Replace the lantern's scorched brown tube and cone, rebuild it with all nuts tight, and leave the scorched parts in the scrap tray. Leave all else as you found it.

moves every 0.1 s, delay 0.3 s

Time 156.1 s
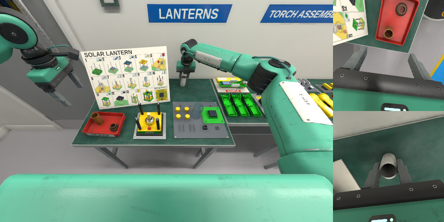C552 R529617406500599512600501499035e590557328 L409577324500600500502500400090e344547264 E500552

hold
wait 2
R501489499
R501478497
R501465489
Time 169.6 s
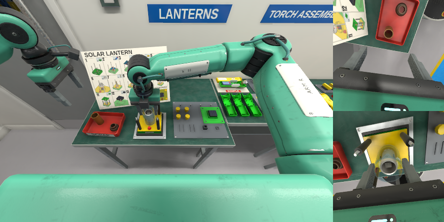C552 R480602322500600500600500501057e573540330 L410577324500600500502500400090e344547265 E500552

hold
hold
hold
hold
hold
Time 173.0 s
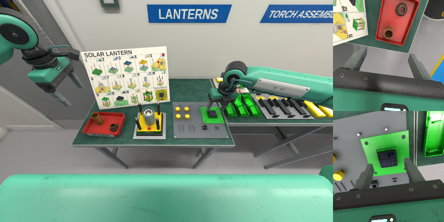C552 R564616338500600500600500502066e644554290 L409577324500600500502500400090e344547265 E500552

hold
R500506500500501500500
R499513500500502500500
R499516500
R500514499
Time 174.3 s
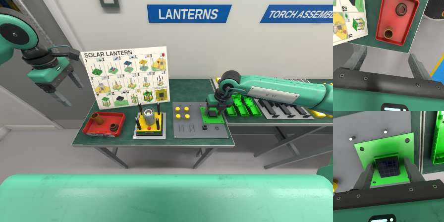C552 R564625338500600500600500500056e643558291 L409577324500600500502500400090e344547265 E500552

R500499499500500500490
R500499499500500500490
hold
hold
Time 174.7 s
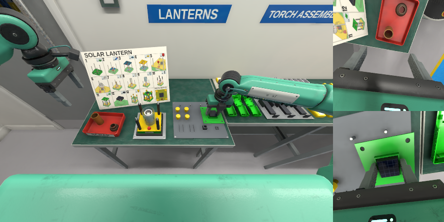C552 R564625338500600500600500500049e643558291 L409577324500600500502500400090e344547265 E500552

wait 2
R501489499
R501477500
R500464500e500484500 Le501500502
R500454499e501480499
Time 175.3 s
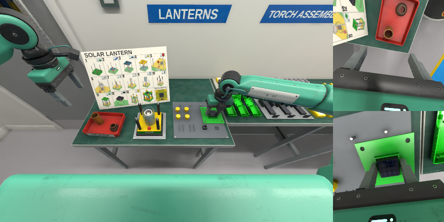C552 R564625338500600500600500500049e643558291 L409577324500600500502500400090e344547265 E500552

R500447499e499479500
R498446499e497479502
R488449497e490479510
R477455495e484480517
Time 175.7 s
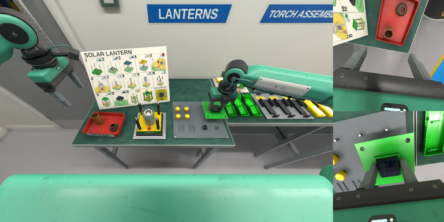C552 R564611339500600500600500500049e644552290 L409577324500600500502500400090e344547265 E500552

R463470492e477484525
R452485490e471489531
R447494489e465490534
R446498489e463491533
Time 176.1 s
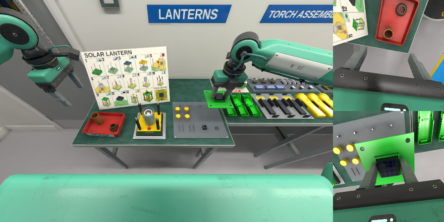C552 R557588337500600500600500500049e638542296 L409577324500600500502500400090e344547265 E500552

R446500489499499501500e459492532
R447500489
R447499489
R447499489
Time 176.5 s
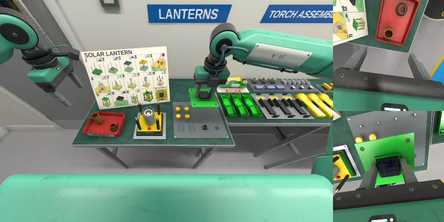C552 R538586333501600500600499500049e626538307 L409577324500600500502500400090e344547265 E500552

R447499489
R447499489e450495520
R447499489e450492516
R449499489
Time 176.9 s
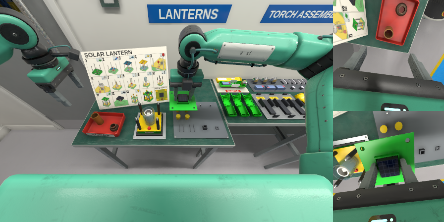C552 R515586329500600499600500500049e607535319 L409577324500600500502500400090e344547265 E500552

R454500489
R461502491500499501500
R475508494
R489513497
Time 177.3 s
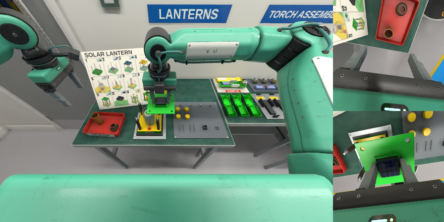C552 R489586324501600499600500501049e580532327 L410577324500600500502500400090e344547265 E500552

R498510499
hold
hold
hold
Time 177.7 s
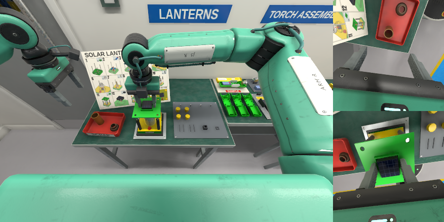C552 R480590323500600499600500501049e573534329 L410577324500600500502500400090e345547265 E500552

R501500498
R501501498
R501504499
R501506499
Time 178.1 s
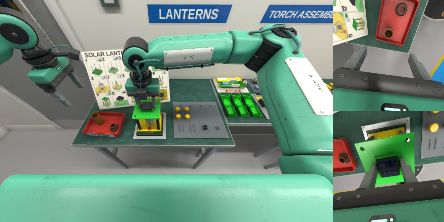C552 R480591323500600499600500501049e573535329 L410577324500600500502500400090e344547265 E500552

R501507499
R501506499
R501506499
R501506499
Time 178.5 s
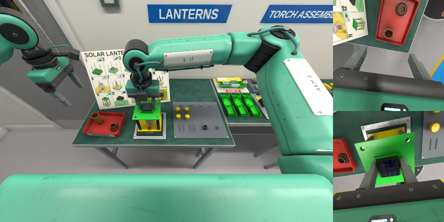C552 R480593322500600499600500501049e573536329 L410577324500600500502500400090e344547265 E500552

R501504499
hold
hold
R501500499500500500517
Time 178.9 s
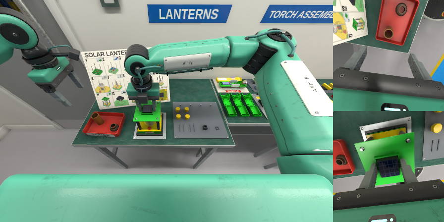C552 R480596322500600499600500501049e573538329 L410577324500600500502500400090e344547265 E500552

hold
R501499499
hold
R501493499
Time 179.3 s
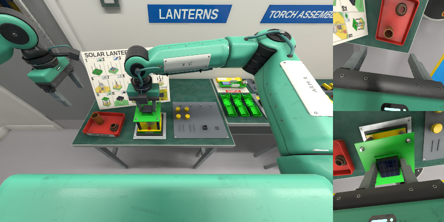C552 R480596322500600500600500501064e572538330 L410577324500600500502500400090e344547265 E500552

R501484499
R508479501500507500500
R519480503500518500500
R531485507500531500500e531488493
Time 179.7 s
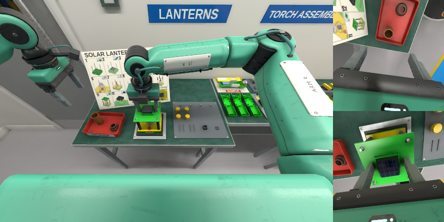C552 R480594322500600500600500501066e573536329 L410577324500600500502500400090e344547265 E500552

R542493509500543500500e539489490
R547498511500550500472e544491487
R548500511500553500500e544493485
R546504511500554499500e542495484
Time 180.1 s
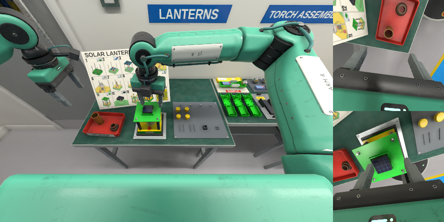C552 R487588324500600500597500476066e580532327 L410577324501600500502500400090e345547265 E500552

R544511510500553499500e539499484
R535523508500553499500e529506489
R521536504500553500500e515512496
R509544501500551500500e504515502
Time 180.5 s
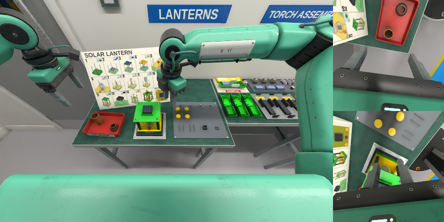C552 R506588329500600500554500416038e599529321 L409577324500600500502500400090e344547265 E500552

R503546500500548500500e499516505
R501539499500535500500
R501529498500517500500
R501517499
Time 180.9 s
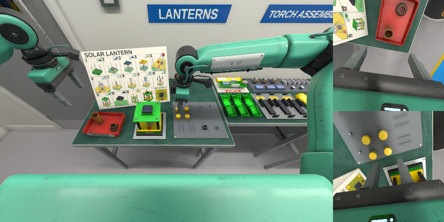C552 R516602332500600500480500402038e607533318 L409577324500600500502500400090e344547265 E500552

hold
hold
R501499499
hold
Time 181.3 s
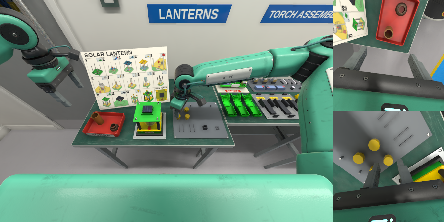C552 R516615332500600500450500413038e606538320 L409577324500600500502500400090e344547264 E500552

R501503499
R501510499
R501516500
R501517500
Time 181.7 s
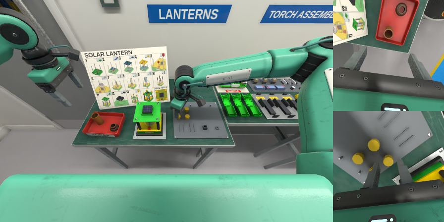C552 R516616332500600500450500413038e606539320 L409577324500600500502500400090e344547265 E500552

R501512499
R500505498
hold
hold
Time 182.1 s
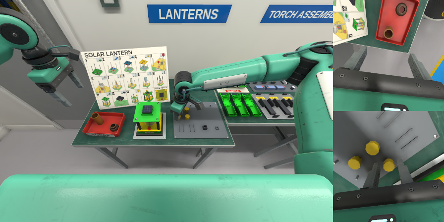C552 R516622332500600500450500413038e605542321 L409577324500600500502500400090e344547264 E500552

R501500500500500500462
hold
R501499499
hold
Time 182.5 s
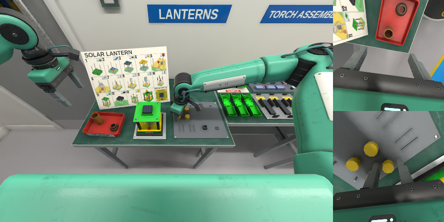C552 R516623332500600500450500413036e605543321 L409577324500600500502500400090e344547265 E500552

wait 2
R501489499
R501478499500498500500
R501467499500485500500
R501460499500471500500
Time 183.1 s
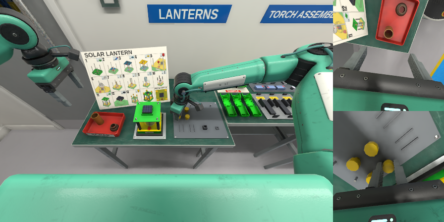C552 R516623332500600500450500413023e605542321 L409577324500600500502500400090e344547265 E500552

R501457500500458500500e504480494
R501457500500450500500e502483495
R500458499500446500500e502487496
R498459498500445500500e500488497
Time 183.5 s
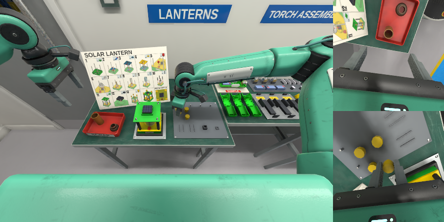C552 R516608332500600500477500403023e607535319 L409577324500600500502500400090e344547265 E500552

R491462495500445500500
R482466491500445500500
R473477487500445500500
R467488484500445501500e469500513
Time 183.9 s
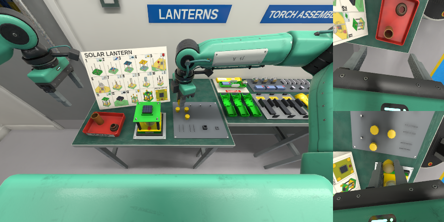C552 R515591332500600500553500415023e606529318 L409577324500600500502500400090e344547265 E500552

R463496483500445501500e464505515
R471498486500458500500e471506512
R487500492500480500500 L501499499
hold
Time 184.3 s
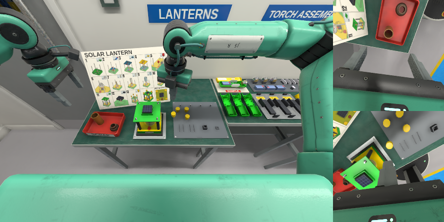C552 R503582326500600500598500480000e594529323 L409577324500600500502500400090e344547265 E500552

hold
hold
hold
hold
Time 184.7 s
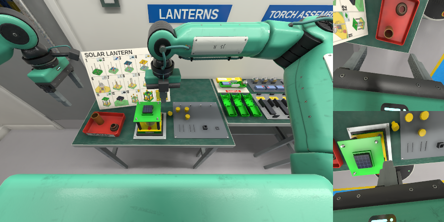C552 R498582324500600500600500508000e590530324 L410577324500600500502500400090e344547265 E500552

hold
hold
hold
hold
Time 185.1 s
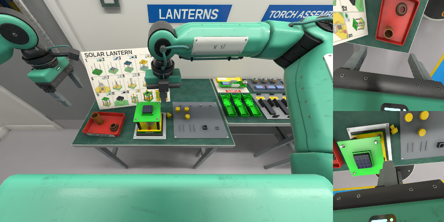C552 R498583324500600500600500507000e591530324 L409577324500600500502500400090e344547265 E500552

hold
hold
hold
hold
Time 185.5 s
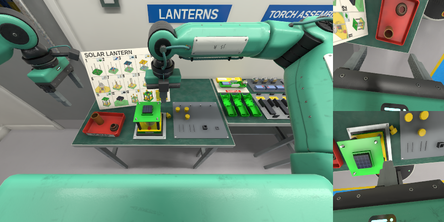C552 R498583324500600500600500507000e590530324 L409577324500600500502500400090e344547265 E500552

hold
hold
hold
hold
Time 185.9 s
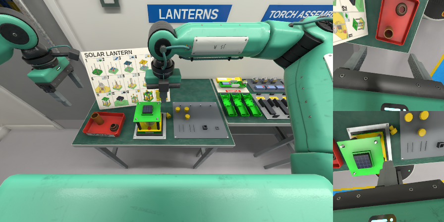C552 R498583324500600500600500507000e590530324 L409577324500600500502500400090e344547265 E500552

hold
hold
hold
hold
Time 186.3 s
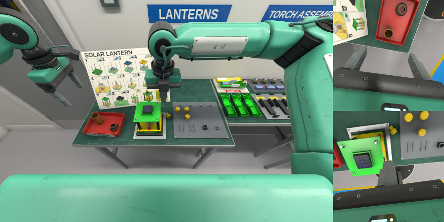C552 R498583324500600500600500507000e590530324 L409577324500600500502500400090e344547265 E500552

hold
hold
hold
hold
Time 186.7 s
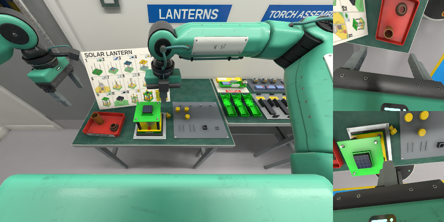C552 R498583324500600500600500507000e590530324 L409577324500600500502500400090e344547265 E500552

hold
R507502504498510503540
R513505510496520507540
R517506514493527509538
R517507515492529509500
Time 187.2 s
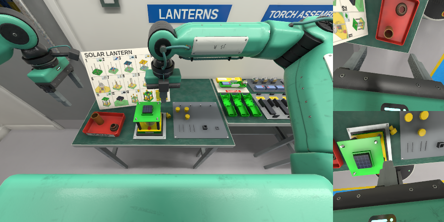C552 R498583324500600500600500507000e590530324 L409577324500600500502500400090e344547265 E500552

R517508515490530508500
R516510515490529507500e527515490
R514514514489527506500e522514491
R511519513490525505500e518518493
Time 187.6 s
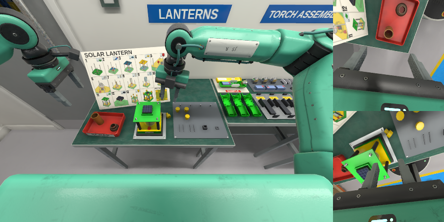C552 R503585329488599493595510472042e602536322 L409577324500600500502500400090e344547265 E500552

R506531512490524503500e511522497
R502540511490523501500
R498544507491521501500
R495541503493517501500
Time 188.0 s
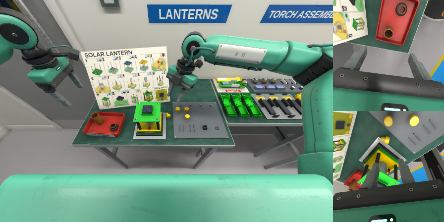C552 R509591336474596485575510435042e612543318 L409577324500600500502500400090e344547265 E500552

R494532499496510500500
R494522497
R496511497
hold
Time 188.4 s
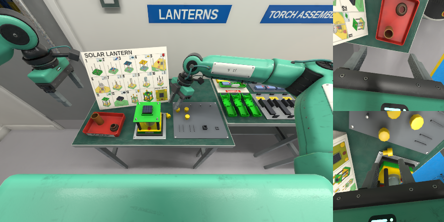C552 R508611339467593481550500413042e613555318 L409577324500600500502500400090e344547264 E500552

hold
hold
R497507496501501500500
R494515494
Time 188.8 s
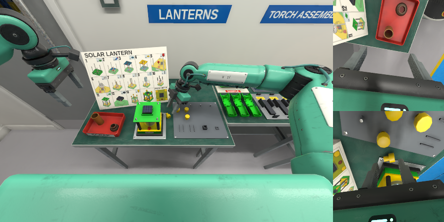C552 R506616339468593481549500413042e612557319 L409577324500600500502500400090e344547264 E500552

R493517494500501501500
R495515496500501501500
R496514496e496505502
R496512496
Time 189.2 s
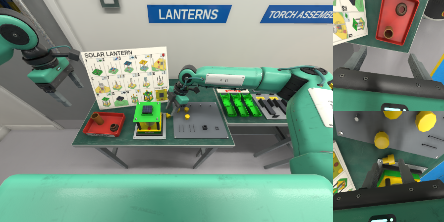C552 R504621337467593482548500412042e611559319 L409577324500600500502500400090e344547264 E500552

R497507497
hold
hold
R502499500500500500460
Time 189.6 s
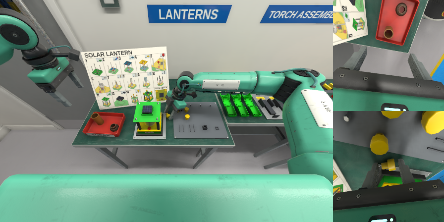C552 R502626336467593482547500412042e609561320 L409577324500600500502500400090e344547264 E500552

R501499500500500500460
R501499499500500500460
hold
hold
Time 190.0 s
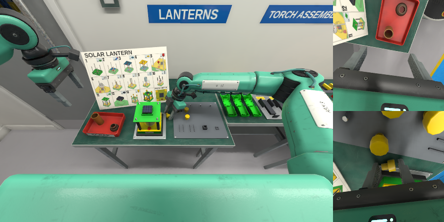C552 R502626336467593482547500412027e609561320 L409577324500600500502500400090e344547264 E500552

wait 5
R504491501
R507481503500501500500
R507472503500507498500
R507469503501514495500
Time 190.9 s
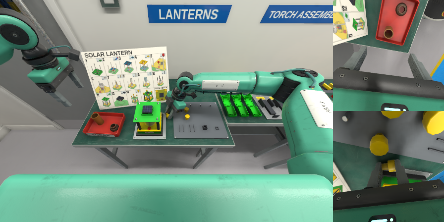C552 R502626336467593482548500412027e609560320 L409577324500600500502500400090e344547264 E500552

R512471502501521494500
R518476501501525494500
R526486500501528494500e518480488
R533495500502529494500e521483485
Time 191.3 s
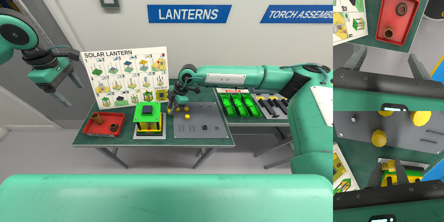C552 R505616338468594486538499408027e611555319 L409577324500600500502500400090e344547264 E500552

R535500499502529495500e523487483
R535500499503529497500
R535499499503529498500
R535499499504529498500
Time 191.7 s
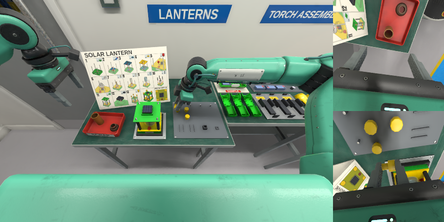C552 R515609338474597500499500400027e619546314 L409577324500600500502500400090e344547265 E500552

R535499499504529499500
R535499499505529501500
R535499499505528502500
R535500499506528503500e521503476
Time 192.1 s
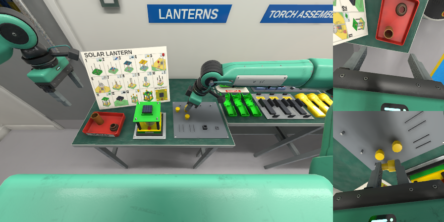C552 R529609338480597515458505410027e629543306 L409577324500600500502500400090e344547265 E500552

R533504500505528504500e520504477
R529510499504527505500
R519521499502526507500
R508528499500524508500
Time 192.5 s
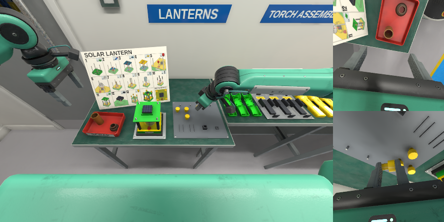C552 R546610339488594531421509440027e641544293 L409577324500600500502500400090e344547265 E500552

R502526499499515506500
R500519499499506502500
R500513499
R500510499
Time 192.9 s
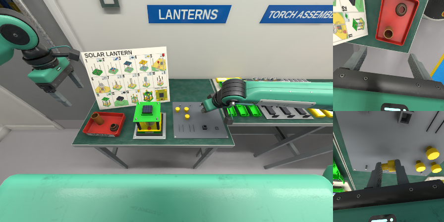C552 R552618339490593536405502469027e644550290 L409577325500600500502500400090e344547265 E500552

R500505499
R500501499500500501515
hold
R500500499500500500500
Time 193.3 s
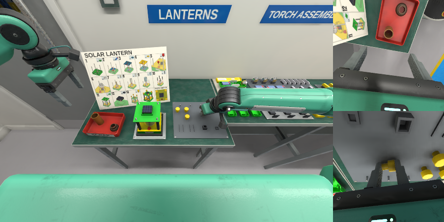C552 R552625339491593536403501474027e644554290 L409577324500600500502500400090e344547265 E500552

R500499499
R501497498
R502490496e501492498
R502482493
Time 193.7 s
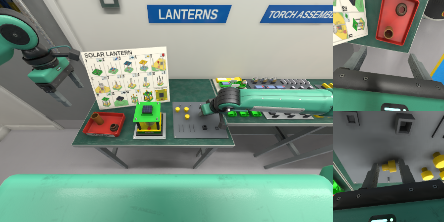C552 R552625339490593536403500474042e644554290 L409577324500600500502500400090e344547265 E500552

R500480493500498498500
R499483494500494495500
R498488497499486488500
R498492498497479483500
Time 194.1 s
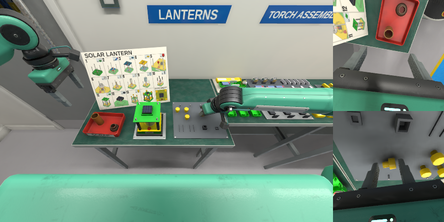C552 R553622337490593536403500474042e645552289 L409577324500600500502500400090e344547265 E500552

R497495499495475480500
R497496500495474480500e477482524
R497496500494474480500
R497496500492474480500
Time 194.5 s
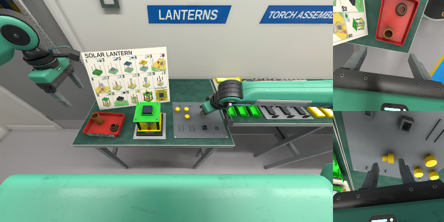C552 R552616336500595532414517452042e639546296 L409578325500600500502500400090e344547265 E500552

R497496500491474481500
R497498500490474482496
R497499500489474483500
R496499500488474483500e470488519
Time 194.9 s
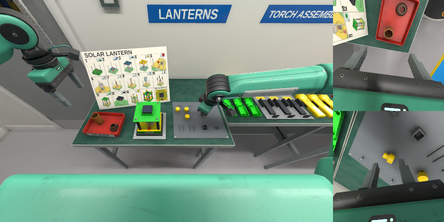C552 R551614336518595526446531422042e628539306 L409577324500600500502500400090e344547265 E500552

R496499499486475483500e470487518
R496500500485475483500
R496501500484475484500
R497500500485477486500
